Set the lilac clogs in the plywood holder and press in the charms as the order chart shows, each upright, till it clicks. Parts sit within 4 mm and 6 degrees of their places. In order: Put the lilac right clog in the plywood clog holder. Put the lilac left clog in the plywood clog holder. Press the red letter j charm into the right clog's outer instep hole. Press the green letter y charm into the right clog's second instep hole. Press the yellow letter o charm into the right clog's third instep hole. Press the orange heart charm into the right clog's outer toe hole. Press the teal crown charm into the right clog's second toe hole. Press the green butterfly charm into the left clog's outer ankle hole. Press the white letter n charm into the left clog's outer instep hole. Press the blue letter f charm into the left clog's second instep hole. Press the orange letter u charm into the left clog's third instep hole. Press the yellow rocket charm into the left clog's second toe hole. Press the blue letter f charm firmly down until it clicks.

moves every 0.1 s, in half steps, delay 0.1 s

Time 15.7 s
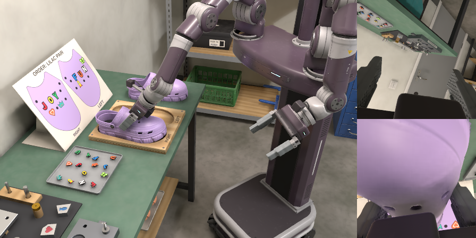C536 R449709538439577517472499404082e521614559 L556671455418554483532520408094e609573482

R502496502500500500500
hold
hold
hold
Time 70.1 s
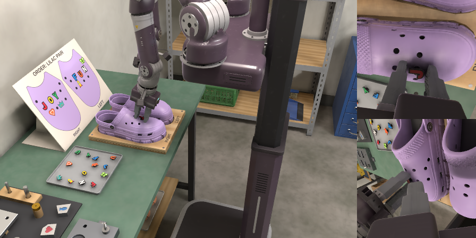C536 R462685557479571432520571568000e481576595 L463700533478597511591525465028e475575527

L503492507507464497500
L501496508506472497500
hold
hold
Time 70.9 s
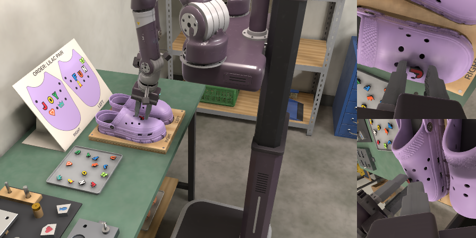C536 R462685557479571432520571568000e481576595 L463698534477597510595525483004e477574528

L502502498
L500504500
L500504500
L500504500
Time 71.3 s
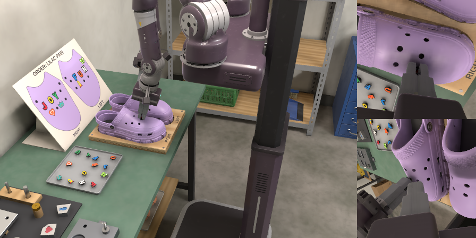C536 R462685558479571432520571568000e481576595 L463699534476597509595525482004e477574529

L500504500
hold
L500504498
hold
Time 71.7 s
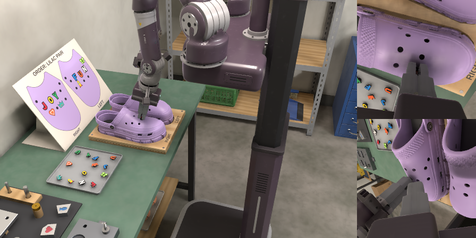C536 R462685557479571432520571568000e481576595 L463699534476597509595525482004e477575529

hold
L502504500497496507500
L502504502494494513500
L502504502487494519500
L502504502484494521500
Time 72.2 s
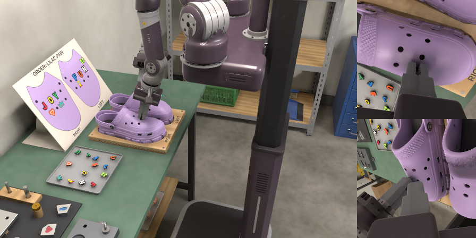C536 R462685557479571432520571568000e481576595 L463699534470595505594530484004e479575531

L502504500480494522500
L502502498481494520500
L497502496488496514500
L493502497498498509500
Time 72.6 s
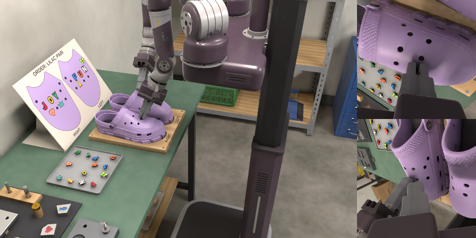C536 R462685558479571432520571568000e481576595 L463699535457590491590541484004e486579542

L489502496505498503500
L487500496509498502500
L485500495514500499500
L484500493518500499500
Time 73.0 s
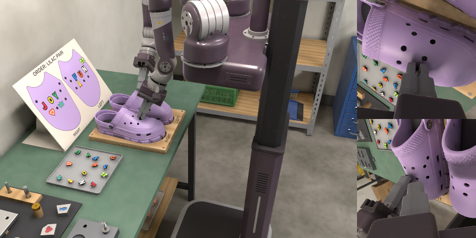C536 R462685558479571432520571568000e481576595 L462699534455589493589544486005e487579542

L487502494514500499500
hold
hold
hold
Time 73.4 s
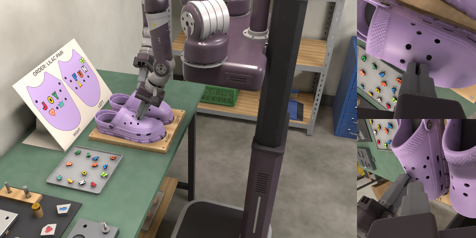C536 R462685558479571432520571568000e481576595 L461699534456590500589544489005e484578537

hold
hold
R486514470 L493504497498500502500
R473528442500502500500
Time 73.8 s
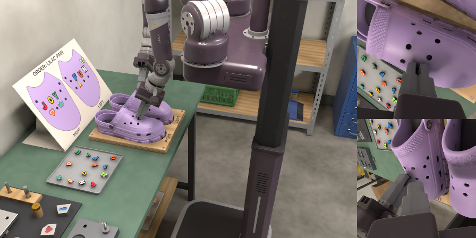C536 R462685557479571432520571568000e481576595 L461699534456590500589544489005e484579537

R468534427502504498500 L489504494506500499500
R469534431 L482504493517500495500
R475530446 L480506492525500491500
R482526467 L480508492529500490500
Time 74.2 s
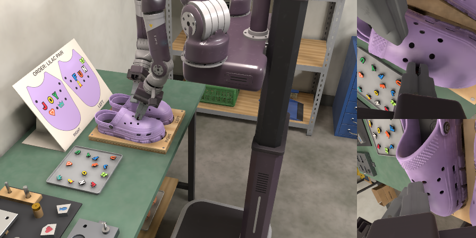C536 R456693543479571433522570568000e477583583 L459698533458591507590542492005e482578534

R486520482 L480510494530500488500
R490516492 L481510495528502487500
R493512495 L479510498528502485500
R494512499 L479512498528502485500
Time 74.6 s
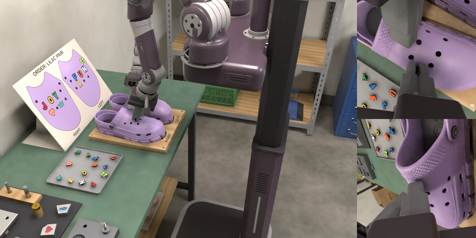C536 R454697540479571433522570568000e476587579 L457698531467591525594535498005e473578521

L479512498528504485500
R496504501500502500500 L480514500525506483500
L482514501521508480500
L484514501514510479500
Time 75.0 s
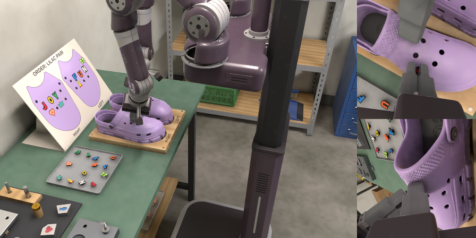C536 R453697540478571433522571567000e476589579 L455699529480588543598522500005e462580508

L486514503506508487500
hold
hold
hold
